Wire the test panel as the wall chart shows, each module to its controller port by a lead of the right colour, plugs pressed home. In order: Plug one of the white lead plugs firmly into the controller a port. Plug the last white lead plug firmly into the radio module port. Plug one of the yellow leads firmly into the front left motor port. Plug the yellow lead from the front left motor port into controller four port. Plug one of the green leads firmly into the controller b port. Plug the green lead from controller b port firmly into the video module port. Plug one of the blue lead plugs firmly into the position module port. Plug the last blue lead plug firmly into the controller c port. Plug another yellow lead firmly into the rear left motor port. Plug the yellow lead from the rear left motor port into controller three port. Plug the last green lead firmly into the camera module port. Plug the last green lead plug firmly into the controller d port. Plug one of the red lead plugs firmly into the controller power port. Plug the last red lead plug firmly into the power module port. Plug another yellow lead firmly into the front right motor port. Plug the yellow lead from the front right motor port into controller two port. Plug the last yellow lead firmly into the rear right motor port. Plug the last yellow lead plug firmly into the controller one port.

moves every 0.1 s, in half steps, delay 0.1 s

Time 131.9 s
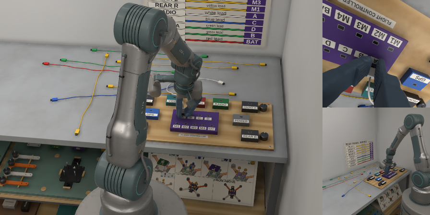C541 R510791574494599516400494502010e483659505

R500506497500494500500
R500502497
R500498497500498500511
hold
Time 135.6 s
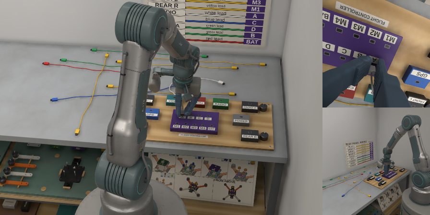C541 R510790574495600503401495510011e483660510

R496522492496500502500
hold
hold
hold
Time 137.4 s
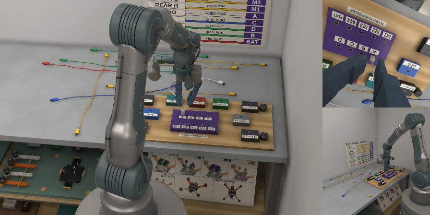C541 R510776575495600503400494505019e480657503

R543440555478460499500
R548462556468462496503
R549480557460464493500
R548492556460464490500
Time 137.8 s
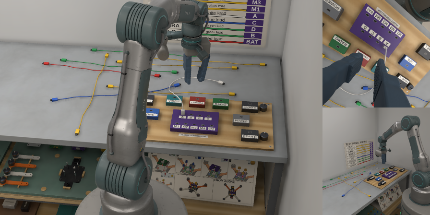C541 R519762586497599487402494479027e485662514

R549500555460464487500
R547506553460464483500
R547514553460466480500
R549518552461466478503
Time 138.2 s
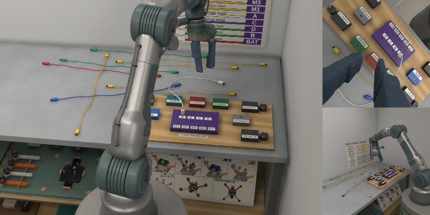C541 R530761598512591460410493456027e490678538

R549524552463466477500
R547530551462466474500
R544538548465466471500
R542546547466466469500
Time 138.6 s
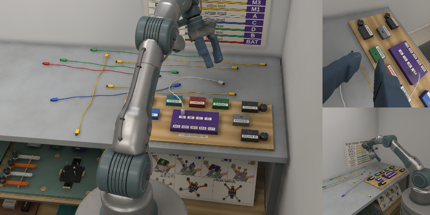C541 R540766610537573443422491438030e490699557

R539554542469468469500
R534564538471468468500
R524568528476472472500
R514566518483478477500
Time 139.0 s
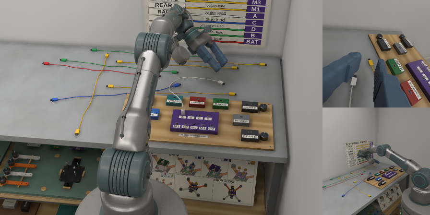C541 R549777620564549440436490424030e487719569

R507556508491486486500
R502542501495492494500
R500520497
R500506497
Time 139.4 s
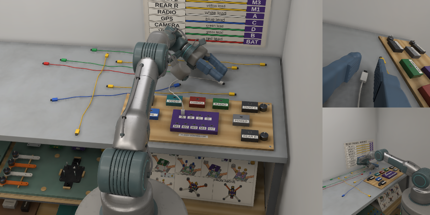C541 R551789622575536444444490418030e485729572

hold
hold
hold
R500500500502500501495
R503504502502500501490
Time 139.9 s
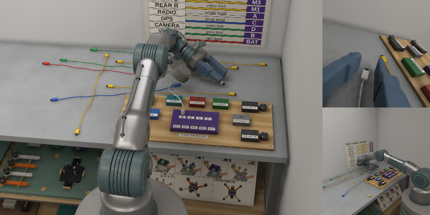C541 R551791622575535445444490418030e485730572

R505506504
R503506502
R500510500500498500500
R500512497
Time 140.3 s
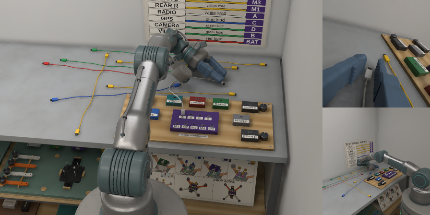C541 R552792624575536445444490418020e486733573

R500512497
R500508497
R500506497
hold
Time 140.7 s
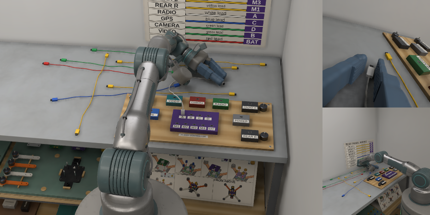C541 R552794624576536445445490417020e486734573

R498506496499500502480
hold
hold
hold
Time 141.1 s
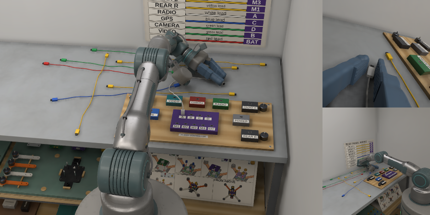C541 R553795624576536445445490417011e486734573

hold
hold
hold
hold
R494482498504504505500
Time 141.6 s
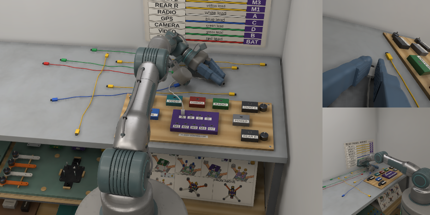C541 R553795624576536445445490417010e486734573

R491458498507508510500
R486438495517516520500
R483438490525524529500
R482444484530528533500
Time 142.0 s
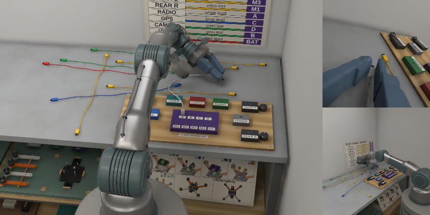C541 R551788624569545443441490420010e487729572

R486454479532528534500
R488460473535528534500
R489466472536528532500
R491470473537528531500
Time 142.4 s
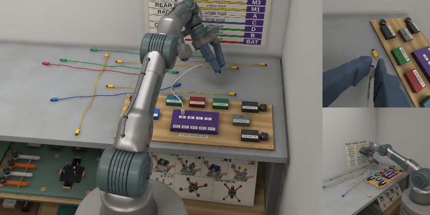C541 R548778620543572446428492432010e493715565

R492472471538528529500
R494474468538528526500
R495476466539530525500
R497482468542530521500
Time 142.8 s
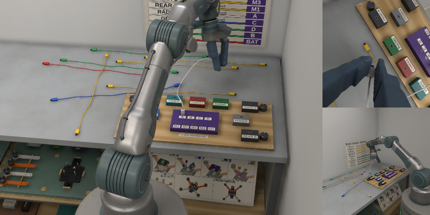C541 R547773614516591462416492446010e499697552

R498484466543530520500
R498486463542530517500
R502490461544530515500
R503496457543532513500
